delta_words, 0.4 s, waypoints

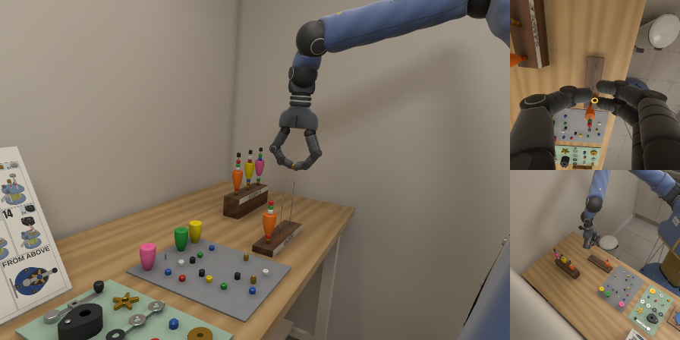R 128 198 931, 0 100 -1, 91 -1 -42, 5, tips 0 -15 159, 15 11 160, -15 13 160. Base. Camera 393, 2 22 97, 100 -7 0

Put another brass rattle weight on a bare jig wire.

R right 10 down 14 away 15 cw 4 close 1t500501500i500500500m500499499 B500500500
